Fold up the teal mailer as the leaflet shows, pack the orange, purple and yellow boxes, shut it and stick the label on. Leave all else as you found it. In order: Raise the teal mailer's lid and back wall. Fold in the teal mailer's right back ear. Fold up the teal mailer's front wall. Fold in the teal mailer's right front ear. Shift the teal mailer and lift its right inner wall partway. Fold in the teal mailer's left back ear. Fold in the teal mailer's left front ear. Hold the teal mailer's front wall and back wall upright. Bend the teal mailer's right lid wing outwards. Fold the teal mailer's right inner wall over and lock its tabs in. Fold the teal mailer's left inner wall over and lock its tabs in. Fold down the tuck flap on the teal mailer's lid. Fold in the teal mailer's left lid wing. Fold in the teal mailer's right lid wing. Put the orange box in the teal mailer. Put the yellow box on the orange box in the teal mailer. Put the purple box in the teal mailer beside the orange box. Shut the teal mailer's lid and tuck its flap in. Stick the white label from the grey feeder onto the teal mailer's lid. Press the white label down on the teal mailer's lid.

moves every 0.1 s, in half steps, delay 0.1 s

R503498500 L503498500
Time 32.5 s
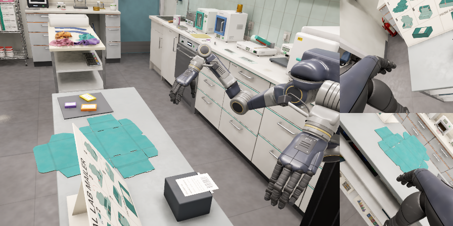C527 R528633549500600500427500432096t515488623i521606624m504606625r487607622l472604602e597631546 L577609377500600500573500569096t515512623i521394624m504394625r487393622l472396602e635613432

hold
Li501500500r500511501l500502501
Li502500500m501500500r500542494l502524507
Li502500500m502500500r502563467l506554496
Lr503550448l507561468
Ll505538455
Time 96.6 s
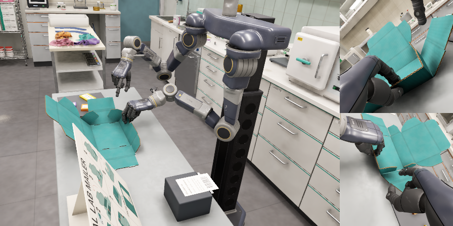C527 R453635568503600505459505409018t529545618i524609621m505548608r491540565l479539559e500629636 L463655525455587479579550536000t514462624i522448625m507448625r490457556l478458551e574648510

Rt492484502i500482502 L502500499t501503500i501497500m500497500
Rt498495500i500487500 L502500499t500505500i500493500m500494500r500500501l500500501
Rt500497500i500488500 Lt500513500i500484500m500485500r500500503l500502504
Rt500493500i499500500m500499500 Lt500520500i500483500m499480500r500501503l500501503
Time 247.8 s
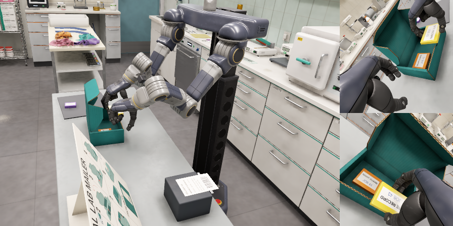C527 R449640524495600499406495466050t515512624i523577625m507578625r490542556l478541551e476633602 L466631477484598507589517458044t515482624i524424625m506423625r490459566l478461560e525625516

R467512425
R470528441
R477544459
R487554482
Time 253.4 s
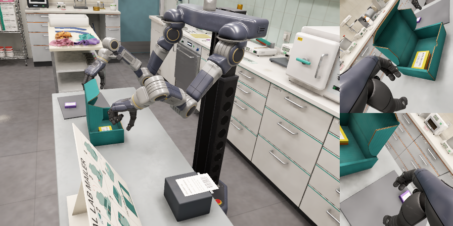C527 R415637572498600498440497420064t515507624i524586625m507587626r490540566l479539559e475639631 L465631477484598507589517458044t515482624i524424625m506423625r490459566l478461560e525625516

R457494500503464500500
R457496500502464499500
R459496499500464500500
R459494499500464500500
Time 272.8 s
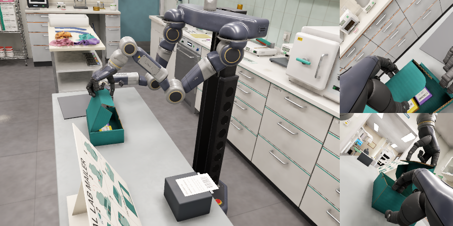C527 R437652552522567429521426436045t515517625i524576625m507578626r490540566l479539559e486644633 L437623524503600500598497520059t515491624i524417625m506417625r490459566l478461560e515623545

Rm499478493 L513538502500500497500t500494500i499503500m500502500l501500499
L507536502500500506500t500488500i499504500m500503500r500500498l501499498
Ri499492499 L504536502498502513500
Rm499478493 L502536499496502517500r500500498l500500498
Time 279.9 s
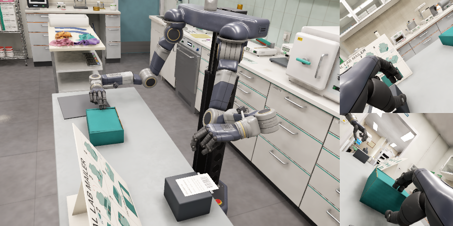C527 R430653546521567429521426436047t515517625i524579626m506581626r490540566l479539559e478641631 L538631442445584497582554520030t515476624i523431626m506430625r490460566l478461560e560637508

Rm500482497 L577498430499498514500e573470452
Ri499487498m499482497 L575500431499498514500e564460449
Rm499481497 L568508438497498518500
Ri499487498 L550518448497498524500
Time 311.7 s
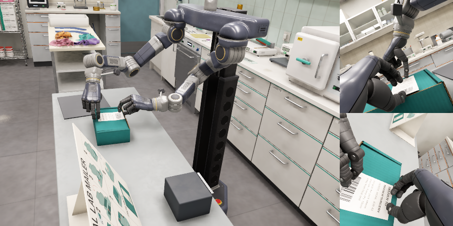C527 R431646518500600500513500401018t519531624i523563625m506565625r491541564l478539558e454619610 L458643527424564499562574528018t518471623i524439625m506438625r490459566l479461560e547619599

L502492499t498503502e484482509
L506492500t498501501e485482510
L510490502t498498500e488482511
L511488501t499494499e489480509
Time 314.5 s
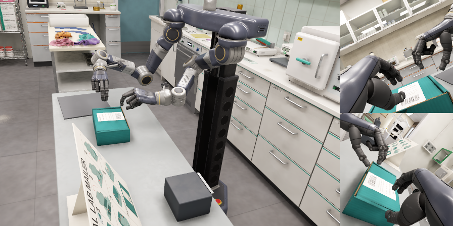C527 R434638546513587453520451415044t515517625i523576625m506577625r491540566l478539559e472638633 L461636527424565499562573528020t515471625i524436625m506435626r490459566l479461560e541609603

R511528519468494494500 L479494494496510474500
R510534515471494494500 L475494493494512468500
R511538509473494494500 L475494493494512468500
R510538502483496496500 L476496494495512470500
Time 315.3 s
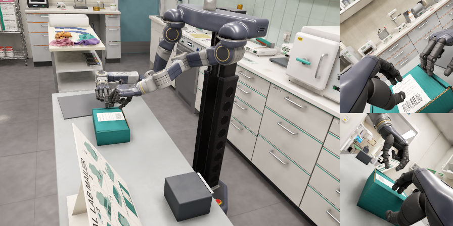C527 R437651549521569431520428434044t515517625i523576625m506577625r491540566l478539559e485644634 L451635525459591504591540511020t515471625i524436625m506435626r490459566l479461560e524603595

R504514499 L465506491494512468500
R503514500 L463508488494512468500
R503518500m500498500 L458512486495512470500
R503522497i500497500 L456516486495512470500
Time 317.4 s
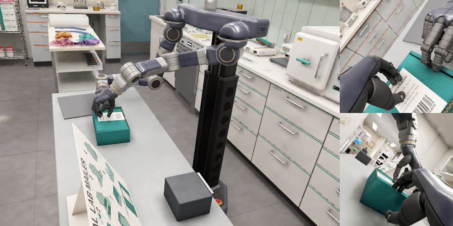C527 R437653548520567428520426436046t515517625i524578626m506580626r491540566l478539559e486644633 L440645521498600500600502495021t515471624i524435625m506436625r490459566l479461560e509599579

Rm499478495 L544516514
L544516514i500502500
Rm500478495 L544516514i500503500
Ri499485497m500477494 L539516511
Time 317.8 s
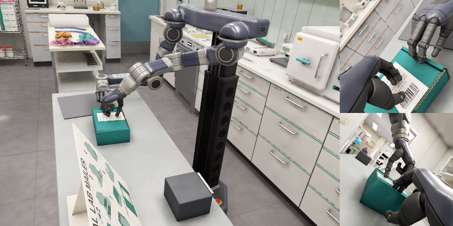C527 R438653548520567428520425436046t515517625i523577625m506579626r491540566l478539559e486644633 L449646524498600500600502495021t515471624i524433626m506435625r490459566l479461560e513600584

L525516507i500504500
Rm499477494 Li500505499
Rm499476494 Li500506499
hold
L507516502501500492500i499506499
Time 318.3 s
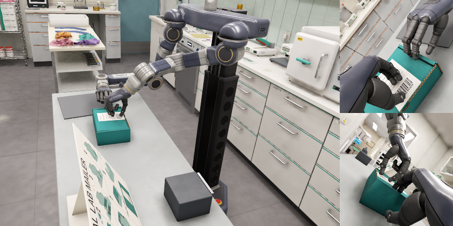C527 R438653548520567428520425436045t515517625i524576625m506578625r491540566l478539559e486644633 L452646525497600500600503495022t515471625i524434626m506435625r490459566l479461560e515602587

L514514504500500484500i499506499
Rm499476494 L521514506499500480500
Rm499476493 L524514509498500483500e502494506
Ri499487498m499475493 L524512509500500484500
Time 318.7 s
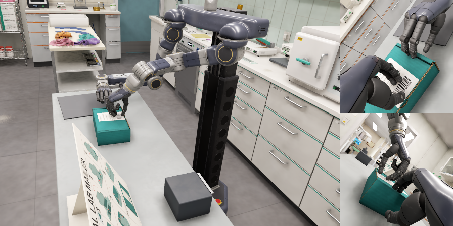C527 R438653548520567428520425437045t515517625i524576625m507578625r491540566l478539559e486644633 L454646526504600500600496495019t515471625i523438625m506436625r490459566l479461560e515601587

L525512507
L522512507501502492500i500499500
L514510504i501497501
Ri499488498m499475493
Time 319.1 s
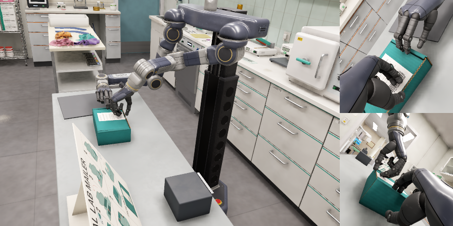C527 R438653548520567428520425437044t515517625i524575625m507577625r491540566l478539559e486644633 L458646528510600499599490495017t515471625i523440624m506436624r490459566l479461560e516600589

Li501496501m501499502
Li501495501
R500522500 L503504500
R500504500i499489498 L503486500i501494502m500498502
R500484500 L503468500
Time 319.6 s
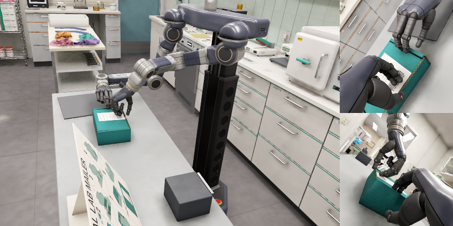C527 R438652548520567428520426436043t515517625i524575625m507577625r491540566l478539559e486644633 L459646528511599499599489495019t515471625i524438625m507437625r490459566l479461560e516600589

R500470503i499493499 L501454502i499500500m500499500
R501468504i500502501m499486494e491496508 L503460503i499502499m500500499
R503478503i501509502m500504501 L504478502
Ri501510501m500519506
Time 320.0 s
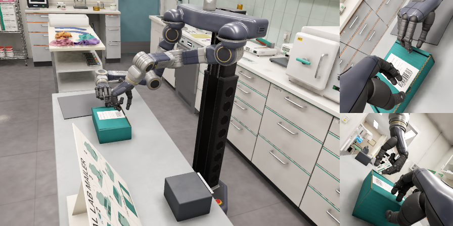C527 R437647548521569431520428434027t515517625i523566624m506554619r491540566l478539559e485644634 L459638528512599499599488495021t515471625i523435626m507435626r490459566l479461560e515597589

Rm501520506
Ri500504500m500514504
Rm500506501
Rm500503500
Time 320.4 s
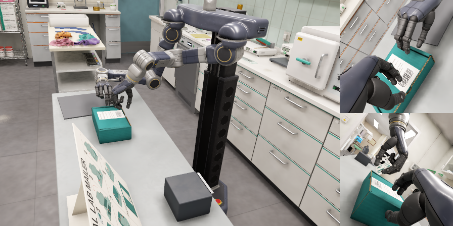C527 R437646548521569431520428434042t515517625i524576625m506574625r491540566l478539559e485644634 L459637528512599499599488495021t515471625i523436625m507435626r490459566l479461560e515597589

L504500502
L506500500
L506500500
hold
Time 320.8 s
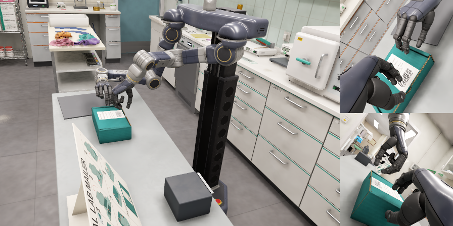C527 R437646549521569431520428434044t515517625i524576625m506577625r491540566l478539559e485644634 L459637528512599499599488495021t515471625i523436625m507435626r490459566l479461560e515597589

hold
R503482513511510501500t500498500i500502500m500502500 L509482468500504503500t500502500i500498500m500498500e479486479
R502464527521520500500t500490500i500511500m500511500 L517466437501508507500t500511500i500489500m500490500e459476456
R502458533523524502500t500483500i500517500m500517500 L519460425502508509500t500519500i500482500m500482500
R502460533524524503500 L519460425501508507500t500524500i500476500m500476500
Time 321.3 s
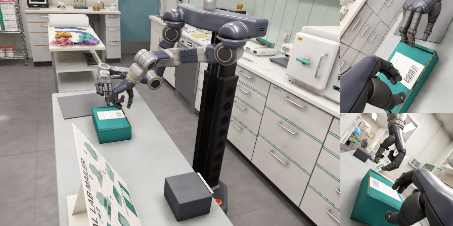C527 R437643552516575435515433427051t515514625i524580625m506580625r491540566l478539559e487644635 L461634522510600499599490492027t515474625i523432625m507432626r490459566l479461560e511594585

R501458534525526502500 L518460426501508507500t500520500i500480500m500480500
R502460533524526500500 L518460429502510509500e462474427
R502460533524524500500i500501500 L518460429501510510500e467470425
R501458531523524502500 L517464432499508508500e474474430
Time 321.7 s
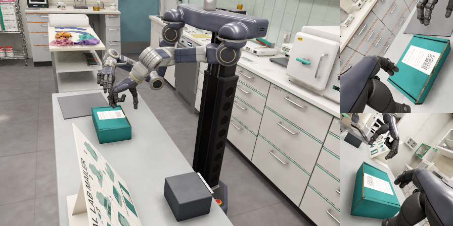C527 R436634560503586448500448414079t515500625i524594625m506594625r491540566l478539559e489645637 L464625506504600500599496485078t515499625i523406626m507407626r490459566l479461560e502589570

R501458531523524502500 L511478458
R501462528523522502500 L507492486
R501476520514514501500
L503500503500500500500
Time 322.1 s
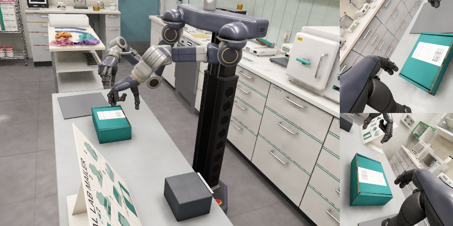C527 R435626567494593464484464408079t515499625i524594625m506594625r491540566l478539559e484643638 L466620496500600500598500481080t515501625i523405626m507406626r490459566l479461560e498586560

L503500500
hold
hold
hold
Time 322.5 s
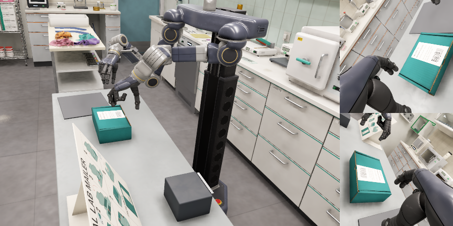C527 R435625568494594466482466408079t515499625i524594625m506594625r491540566l478539559e483643638 L466620496500600500598500481080t515501625i523405626m507406626r490459566l479461560e498586560

hold
hold
hold
hold
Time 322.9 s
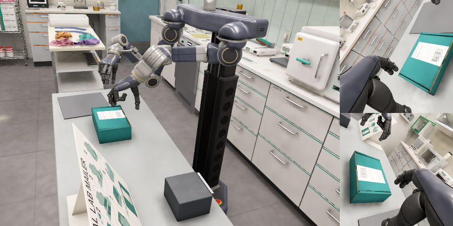C527 R435625568494594466482465408079t515499625i524594625m506594625r491540566l478539559e483643638 L466620496500600500598500481080t515501625i523405626m507406626r490459566l479461560e498586560

hold
hold
hold
hold
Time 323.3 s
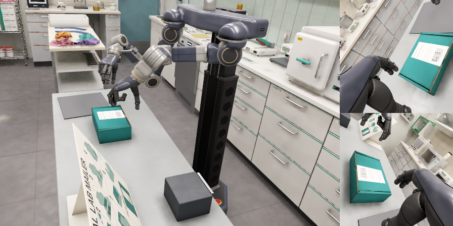C527 R435625568494594466482465408079t515499625i524594625m506594625r491540566l478539559e483643638 L466620496500600500598500481080t515501625i523405626m507406626r490459566l479461560e498586560

done
